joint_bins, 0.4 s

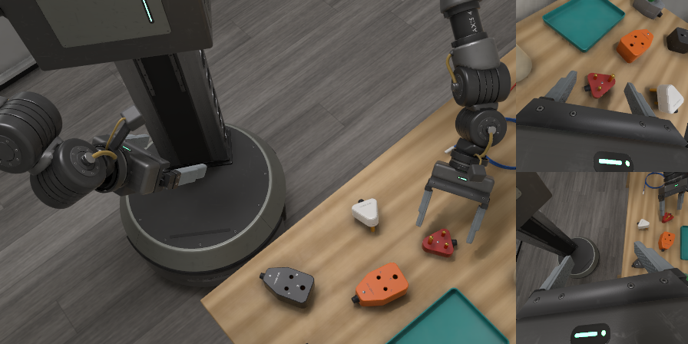R joints 113 2 -100 80 -46 57 -129, 441 112 362, -51 47 -73, 62 78 7, 110. L joints 4 82 -35 86 -15 20 64, 491 583 57, 67 -37 -64, -48 -88 0, 87. Torso joints 701. Camera 953 301 1154, -50 -6 -86, 8 99 -11

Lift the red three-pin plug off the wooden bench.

128 128 128 128 128 128 128 255 145 106 123 110 111 127 108 202 128
